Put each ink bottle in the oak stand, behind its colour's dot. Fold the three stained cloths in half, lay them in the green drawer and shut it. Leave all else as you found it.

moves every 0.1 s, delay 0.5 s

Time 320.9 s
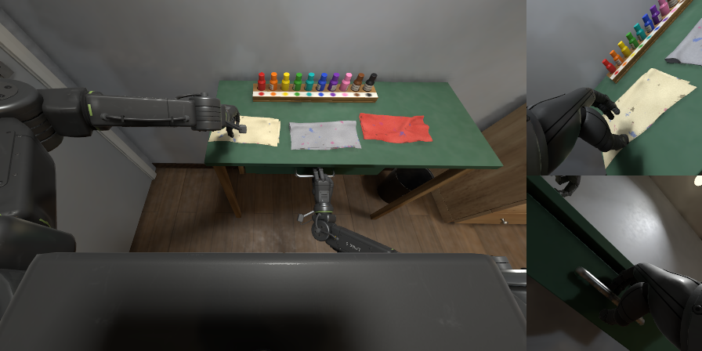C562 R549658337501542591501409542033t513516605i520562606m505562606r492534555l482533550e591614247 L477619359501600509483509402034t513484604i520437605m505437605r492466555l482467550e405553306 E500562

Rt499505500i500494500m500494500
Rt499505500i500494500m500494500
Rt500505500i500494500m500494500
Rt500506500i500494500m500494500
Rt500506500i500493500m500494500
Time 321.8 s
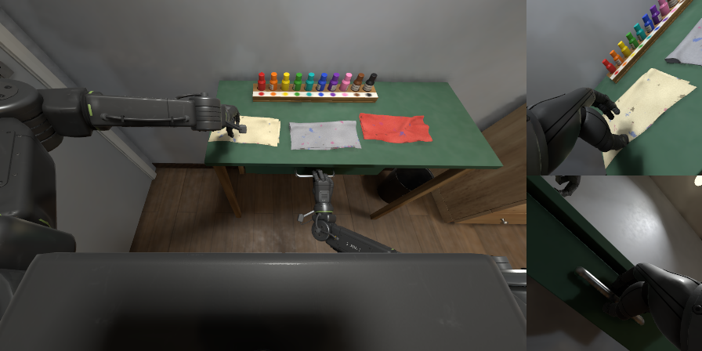C562 R549658337501542591500409542005t513529605i520547606m505547606r492534555l482533550e591614247 L477619359501600509483509402034t513484604i520437605m505437605r492466555l482467550e405553306 E500562

Rt506536476i494477489m498482488
Ri494479489m498484489r500500498l501500498
Rt505533478m498486491r500500498l501500498
R499498495r500500498
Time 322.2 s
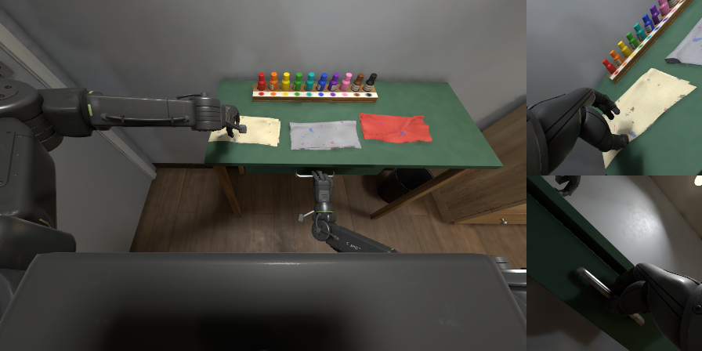C562 R549658337501542591501409542000t513533605i520545606m505543605r492534555l482533550e591614247 L477619359501600509483509402034t513484604i520437605m505437605r492466555l482467550e405553306 E500562

R499498492r500500498l500500498
R499498489
R499498487t504533478r500500498l500500498
R499498486
R499498486m499487491r500500498l500501498
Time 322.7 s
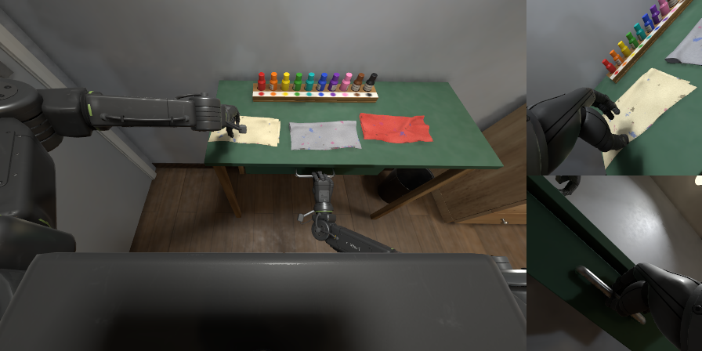C562 R549658337501542591501409542000t513536603i520543605m505539603r492534552l483533547e591614247 L477619359501600509483509402034t513484604i520437605m505437605r492466555l482467550e405553305 E500562

R499498484
R499498481
R499498477500500500500i494479489r499501499l500501499
R499498472499500500500e504498479
